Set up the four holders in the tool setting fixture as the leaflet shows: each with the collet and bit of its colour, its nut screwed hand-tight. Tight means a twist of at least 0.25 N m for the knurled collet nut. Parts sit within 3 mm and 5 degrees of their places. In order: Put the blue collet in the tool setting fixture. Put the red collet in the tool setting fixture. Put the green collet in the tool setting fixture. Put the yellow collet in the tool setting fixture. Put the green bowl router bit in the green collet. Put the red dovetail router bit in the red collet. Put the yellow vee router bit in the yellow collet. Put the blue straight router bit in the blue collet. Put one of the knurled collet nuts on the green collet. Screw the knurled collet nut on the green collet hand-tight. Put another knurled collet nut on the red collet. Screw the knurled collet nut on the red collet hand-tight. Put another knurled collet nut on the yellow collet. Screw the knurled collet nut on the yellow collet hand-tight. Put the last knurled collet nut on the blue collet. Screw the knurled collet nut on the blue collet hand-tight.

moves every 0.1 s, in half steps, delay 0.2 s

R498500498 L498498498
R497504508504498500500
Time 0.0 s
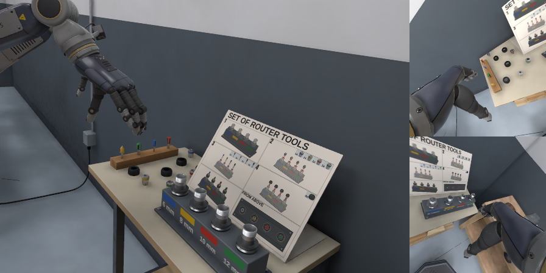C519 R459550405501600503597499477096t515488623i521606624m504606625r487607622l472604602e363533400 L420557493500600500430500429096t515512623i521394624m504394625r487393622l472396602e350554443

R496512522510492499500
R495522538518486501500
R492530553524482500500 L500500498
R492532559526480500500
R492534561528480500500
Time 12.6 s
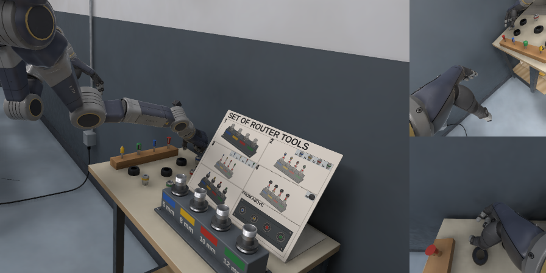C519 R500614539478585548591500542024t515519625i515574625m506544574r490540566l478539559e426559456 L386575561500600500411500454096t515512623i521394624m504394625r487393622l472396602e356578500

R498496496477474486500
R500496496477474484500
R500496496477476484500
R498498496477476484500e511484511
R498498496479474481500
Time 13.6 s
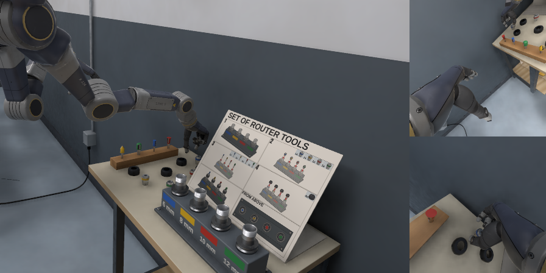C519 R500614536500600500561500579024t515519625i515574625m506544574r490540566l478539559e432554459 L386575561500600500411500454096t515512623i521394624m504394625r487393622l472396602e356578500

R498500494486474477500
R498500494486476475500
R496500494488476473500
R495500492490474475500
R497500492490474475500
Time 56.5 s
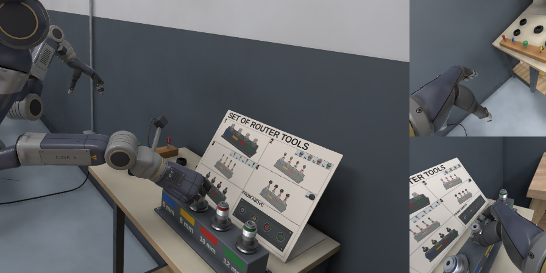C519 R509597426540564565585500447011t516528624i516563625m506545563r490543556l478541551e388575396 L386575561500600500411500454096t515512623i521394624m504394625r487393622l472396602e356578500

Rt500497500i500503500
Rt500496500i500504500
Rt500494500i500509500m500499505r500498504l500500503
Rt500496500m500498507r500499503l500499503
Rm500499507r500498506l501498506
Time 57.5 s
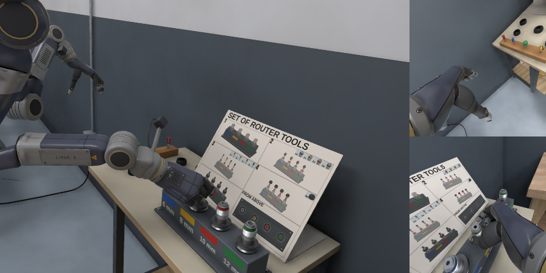C519 R509597426540564565585500447023t515521624i515574625m506543573r490540563l478540558e388575396 L386575561500600500411500454096t515512623i521394624m504394625r487393622l472396602e356578500

R498464500496494500500m500500501r500500502l501500501
R494458506492484505500r500500502
R489456513486476507500
R483460519484472507500
R479464521484470507500
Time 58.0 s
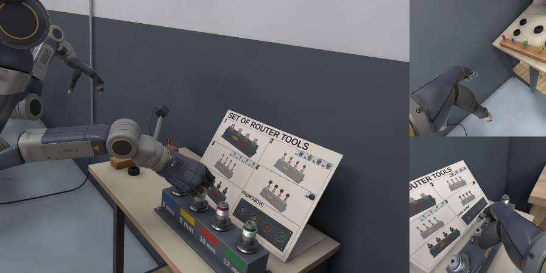C519 R508588428531569565590500457022t515521624i515573625m506543574r490540566l479539559e393577398 L386575561500600500411500454096t515512623i521394624m504394625r487393622l472396602e356578500

R480464523482470507500
R480464523482470505500
R481470521486474503500
R485476517490482503500
R491484509494490500500
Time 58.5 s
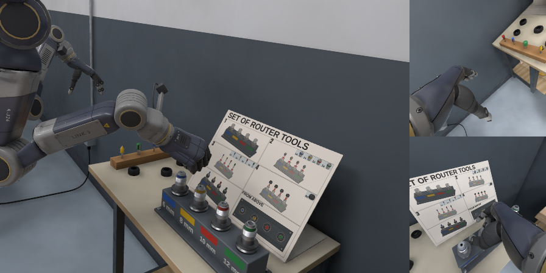C519 R502580434511580559598500482022t515521624i515573625m506543574r490540566l479539559e403579404 L386575561500600500411500454096t515512623i521394624m504394625r487393622l472396602e356578500

R496494502498496500500
hold
hold
hold
hold
Rt500499501i500502501m500500501
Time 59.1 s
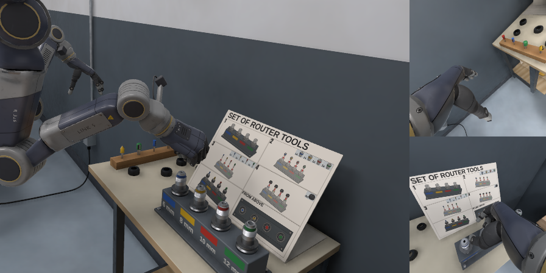C519 R501578435508582557599500487023t515521624i515573626m506543574r490540566l479539559e405579405 L386575561500600500411500454096t515512623i521394624m504394625r487393622l472396602e356578500

R498498498t499492502i501509502m499500509
Rt499481501i502517501m498514534
Rt500475499i505526498m499543547
Rt501476497i507522497m500555538
Ri506514497m502543514
Rm502525501
hold
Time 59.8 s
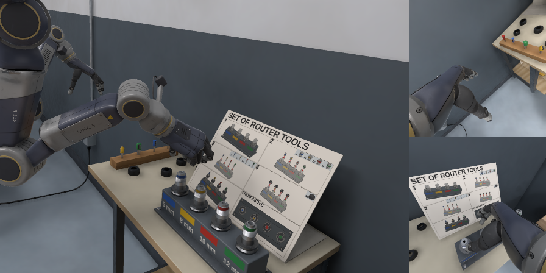C519 R500578435508582557599500487089t515492624i521603625m505590626r490540566l479539559e405579405 L386575561500600500411500454096t515512623i521394624m504394625r487393622l472396602e356578500

Rm500506500
hold
hold
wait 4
R489504517500498500500
R479510538498494500500
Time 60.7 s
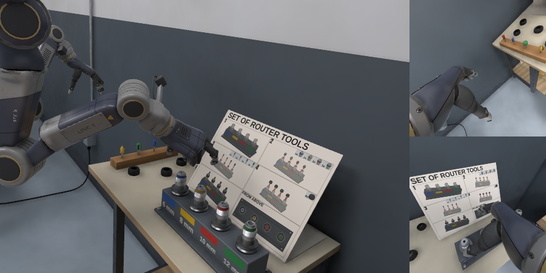C519 R500578435508582557599500487096t516488623i523606624m506607625r490540566l479539559e405579405 L386575561500600500411500454096t515512623i521394624m504394625r487393622l472396602e356578500

R468514556492484501500
R461516569486472501500t499509501i500492501m500496500
R459518575484466499500t499517501i500483501m500488500
R459518577484466499500i500485501m500488500
R459518577484466499500t500513500i500487500m500488500
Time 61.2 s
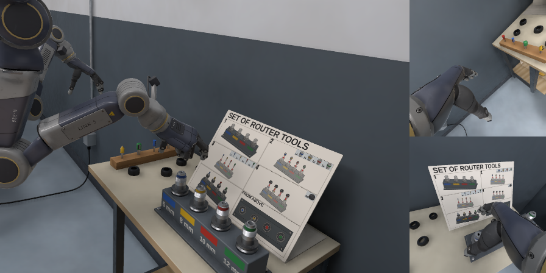C519 R492582451497587550600500506087t515497624i523597625m506601625r490540566l479539559e403579402 L386575561500600500411500454096t515512623i521394624m504394625r487393622l472396602e356578500

R459516575486464497500t500514500i500487500m500488500
R457518575486464495500t500515500i500488500m500488500
R457518577486466495500t500513500i500488500m500488500
R457518577486466495500t500504500i500495500m500488500
R457516575487466493500t500501500i500495500m500489500
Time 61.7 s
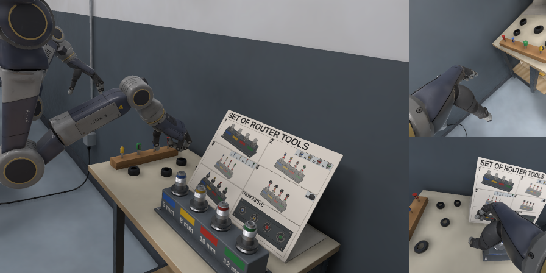C519 R480588472486593533593500538044t515519624i523576625m506581625r490540566l479539559e408579405 L386575561500600500411500454096t515512623i521394624m504394625r487393622l472396602e356578500

R457518575487466491500t500502500m500495500
R457518575487466491500t500501500i500499500m500500499
R455518575489466491500t501506499i500497500m500498499r500500499l500500499
R455518575489466489500t500501500i500499500m500499500r501500500l500499500
R455518575489466489500t500506499i500497500m500496500r500500499l500500499
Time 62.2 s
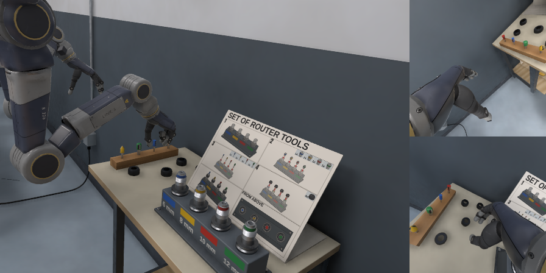C519 R470593491485597517577500563035t515522624i523571625m506573625r490540566l479539559e413579410 L386575561500600500411500454096t515512623i521394624m504394625r487393622l472396602e356578500

R457518575491466489500t500499500i500501500m500500501r500500501l500500501
R455520575493466488500
R455522571493466486500t500497501
R456522565493468486500
R460522559495472488500
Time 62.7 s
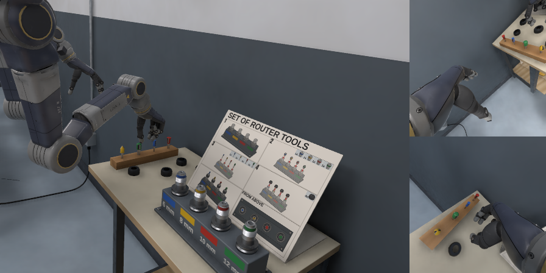C519 R456599513494600503550500587032t515523624i523571625m506571625r490540566l478539560e420577422 L386575561500600500411500454096t515512623i521394624m504394625r487393622l472396602e356578500

R467520546497482492500
R478516530
R487508513502498500500
R496500502
hold
